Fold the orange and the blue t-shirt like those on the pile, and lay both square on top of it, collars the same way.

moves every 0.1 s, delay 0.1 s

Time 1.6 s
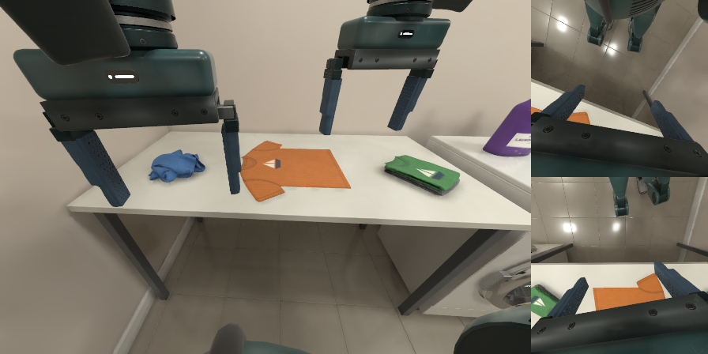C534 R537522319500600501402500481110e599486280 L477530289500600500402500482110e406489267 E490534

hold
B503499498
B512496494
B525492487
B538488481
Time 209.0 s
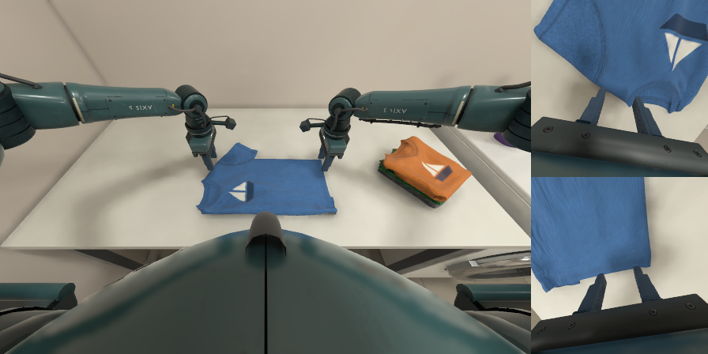C552 R548610355500600502499498600046e600532304 L455611353500600500501500400046e403532303 E500552

R498518497 L499520501
R499516497500500500500 L499517500
R500513498 L499515500
R500511499499500500500 L499513501
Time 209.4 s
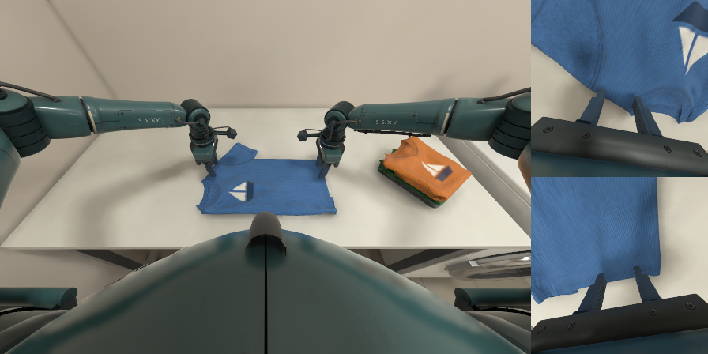C552 R547618353500600501499499600046e598536305 L455620353500600500501500400046e405536304 E500552

R500509500 L500510501
R500507500 L500507500
R500506500 L500505500
hold
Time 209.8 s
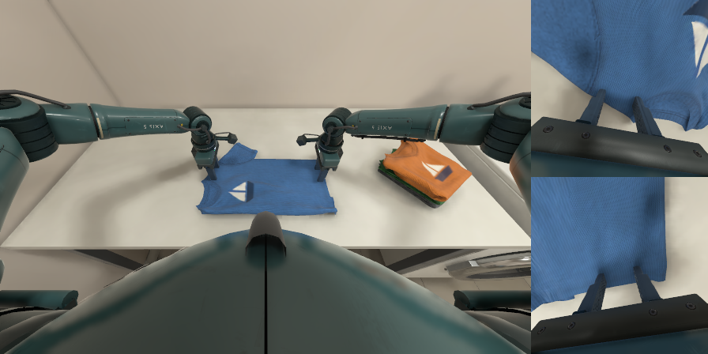C552 R547622353500600500499500600046e598538305 L455625353500600500501500400046e405539304 E500552

hold
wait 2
R500503500500500500493 L500502500500500500493
hold
hold
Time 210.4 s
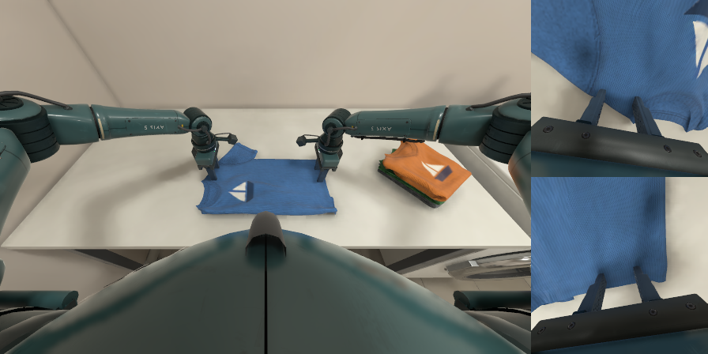C552 R547622354500600501499499600044e597538306 L455625353500600500501500400041e406539305 E500552

hold
R500503499499500500497 L500502500500500500497
R500503499499500500497
hold
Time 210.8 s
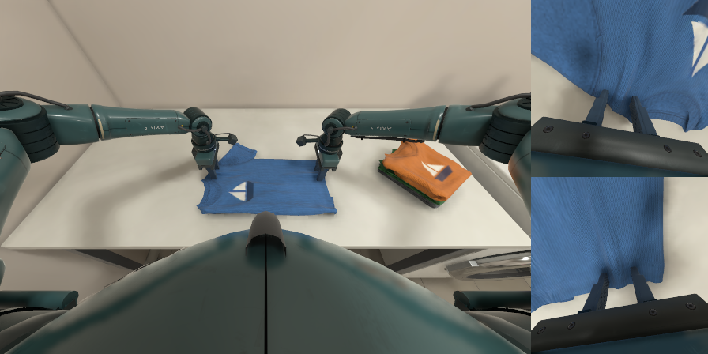C552 R547622354500600501499499600037e597538306 L455625353500600500501500400036e406539305 E500552

hold
R500503500500500500494 L500502500500500500494
hold
hold
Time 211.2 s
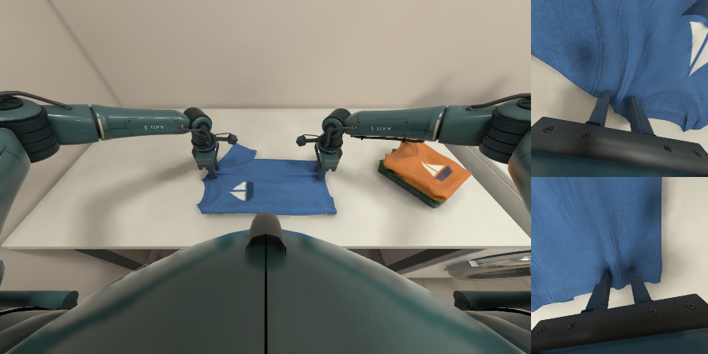C552 R547622354500600501499499600031e597538306 L455625353500600500501500400030e406539305 E500552

hold
R501503499499500500496 L500502500500500500496
hold
hold
hold
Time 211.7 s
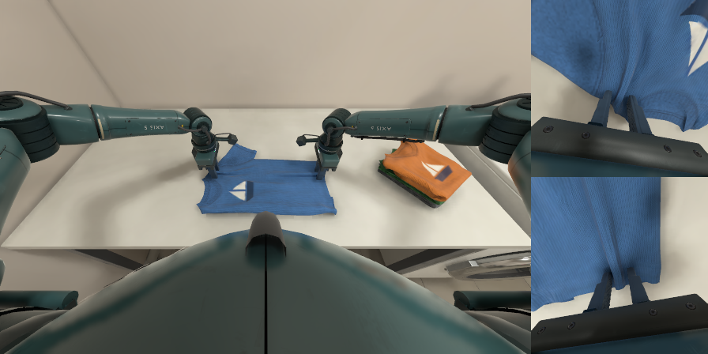C552 R547622354500600500499500600027e597538306 L455625353500600500501500400026e406539305 E500552

R501503499500500499494 L500502500500500500495
hold
hold
hold
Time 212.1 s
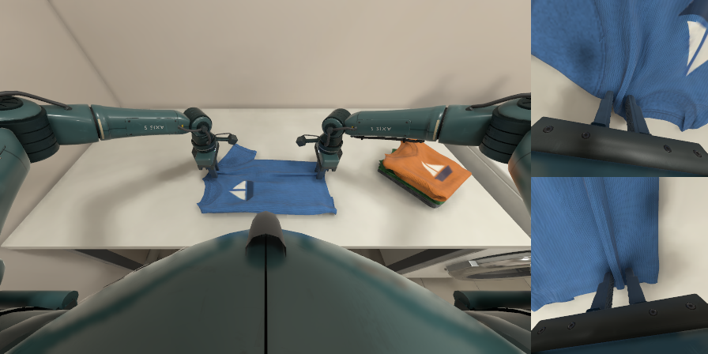C552 R547622354500600501499499600021e597538306 L455625353500600500501500400021e406539305 E500552

R500503500499500500496 L500502501500500500495
hold
hold
hold
R501503499500500500495 L500502500500500500496
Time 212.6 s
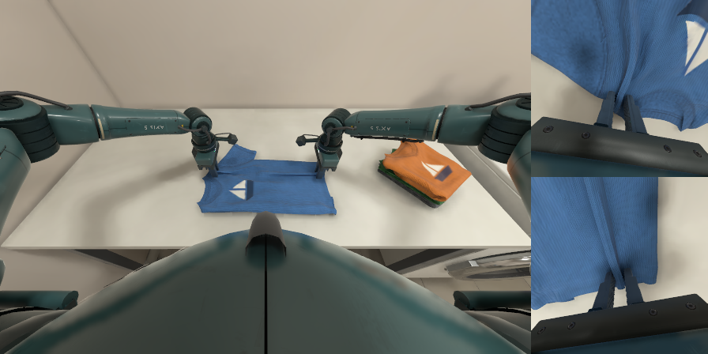C552 R547622354500600500499500600017e597538306 L455625353500600500501500400017e406539305 E500552

hold
hold
hold
R501503500499500500496 L499502500500500501496
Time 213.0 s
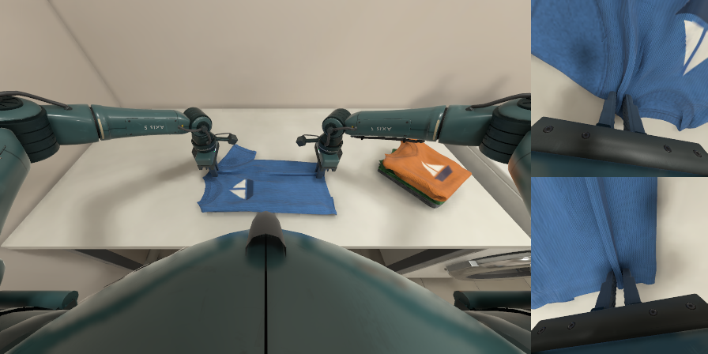C552 R547622354500600501499499600013e598538306 L455625353500600500501500400013e406539305 E500552

hold
hold
L500502500500500500500
R500503499500500499497 L500502500500500500497
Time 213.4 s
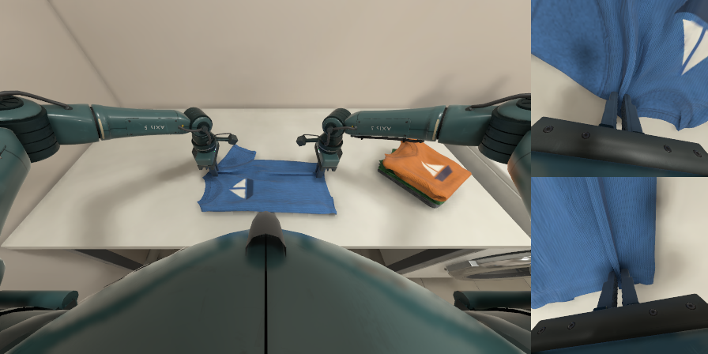C552 R547622354500600500499500600008e597538306 L455625353500600500501500400008e406539305 E500552

hold
R501503500500500500503 L499502501500500500503
Re500498500
R501503500500500500495 L500502500500500500495
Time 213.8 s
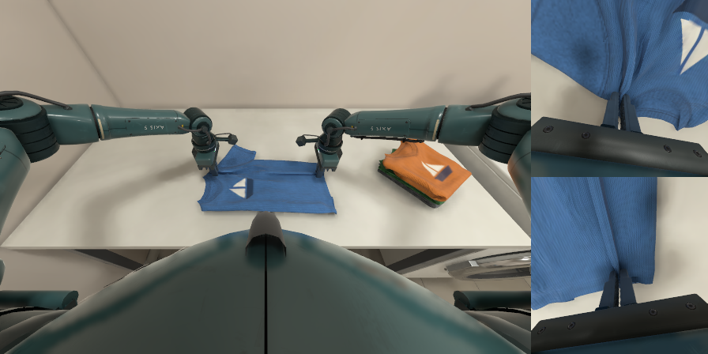C552 R547622354500600501499499600005e597538306 L455625353500600500501500400005e406539305 E500552

hold
hold
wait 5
R501499499 L499498500
R502495498 L498494499
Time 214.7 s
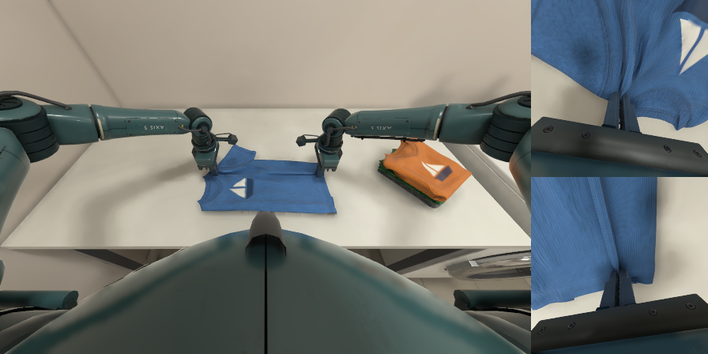C552 R547622354500600501499499600003e597538306 L455625353500600500501500400004e406539305 E500552

R502491498 L498491498e496491498
R501489497 L499489496
R501488495 L499488495
R501488495 L499488495
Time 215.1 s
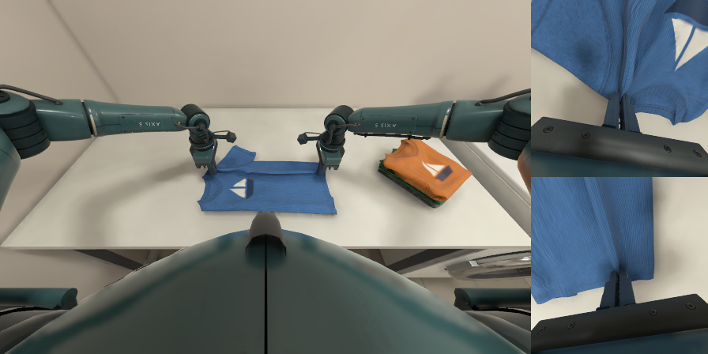C552 R548619352500600501499499600003e599536305 L454621352500600501501501400004e404536304 E500552

R500487494 L499487494
R500486493499500500500 L500486492
R500484491 L500484490
R500482489 L500483488
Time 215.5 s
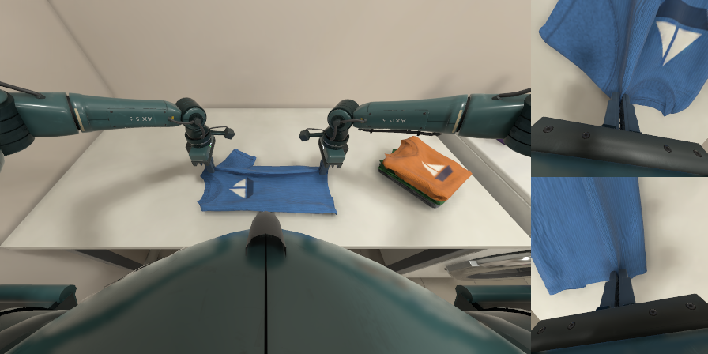C552 R548614350500600500499500600003e601533303 L454616349500600500501500400004e401533302 E500552

R500481487 L500481487
R500481486 L500481486
R500481485 L500481485
R500481485 L500482484
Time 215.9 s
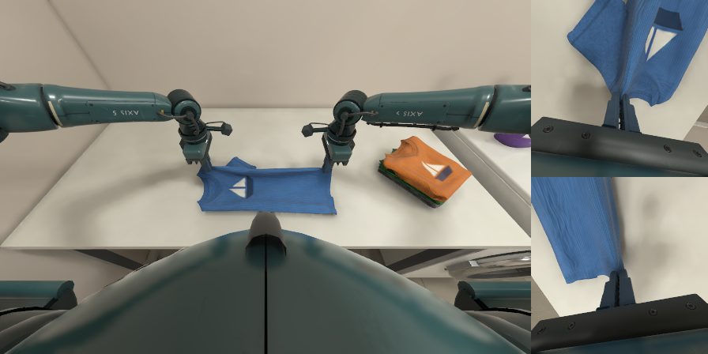C552 R548607345500600500499500600003e605529300 L454609345500600501501501400004e398529299 E500552

R499482485 L500483484
R500483485 L500484484
R500485484e507489492 L500485484
R500485484 L500485484
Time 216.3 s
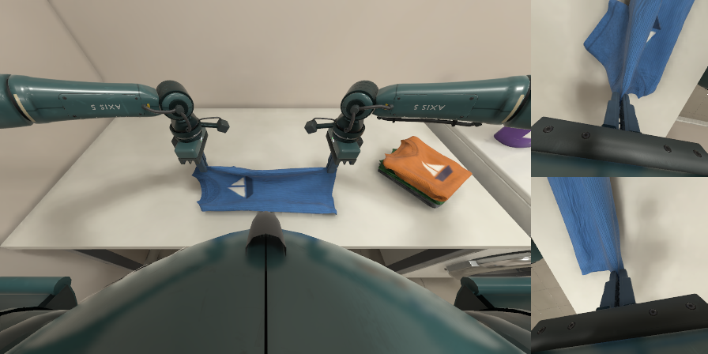C552 R548599339500600500499500600003e609525297 L454601338500600501501501400004e394525296 E500552

R500486485 L500486484e493490492
R500486485 L500486484
R500487484 L500487483
R500487483 L500487483
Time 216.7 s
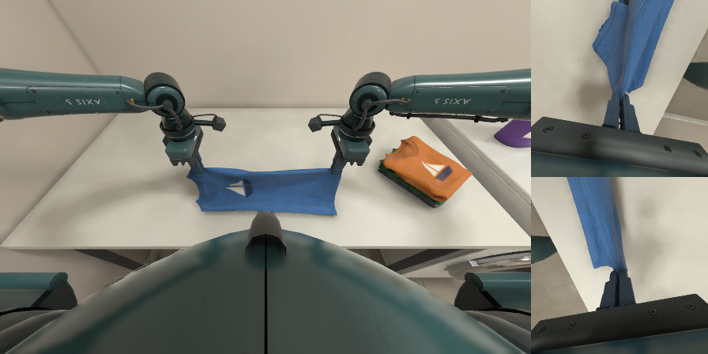C552 R548592331500600500499500600003e611521294 L454594331500600501501501400004e391521292 E500552

R499487483 L500487483
R499487482 L500488482
R500488482 L500489482
R500488482 L500489481
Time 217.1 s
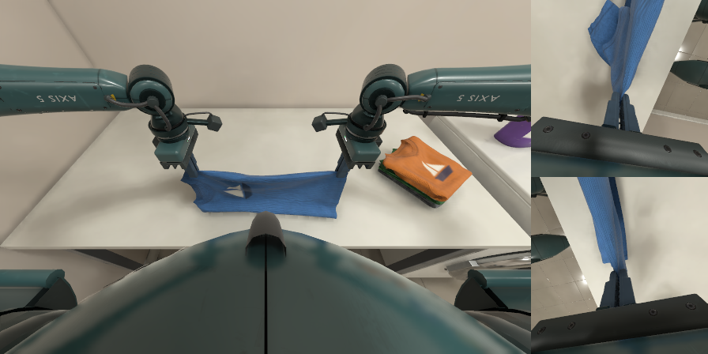C552 R548586324500600501499499600003e614519290 L454589323500600501501501400004e388519289 E500552

R500489482 L500489481
R500490482 L500490482
R500494488 L500494489
hold
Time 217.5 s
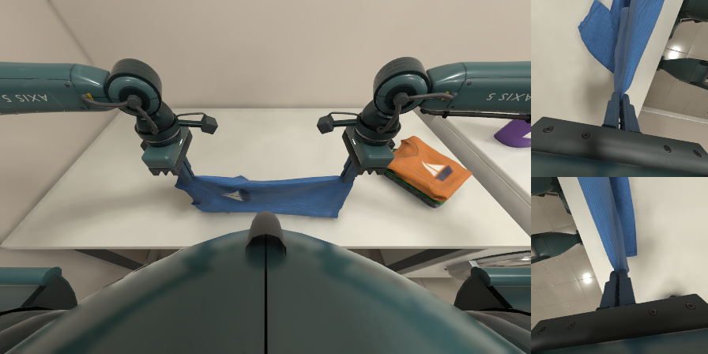C552 R548582316501600501499499600003e617518287 L454584315500600501501501400004e385518285 E500552

hold
hold
R500500500
hold
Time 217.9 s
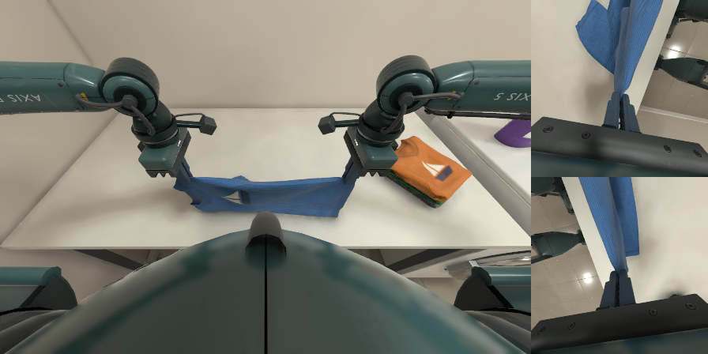C552 R548581315501600500499500600003e617517286 L454584314500600500501500400004e385518285 E500552

L500500500
hold
hold
hold
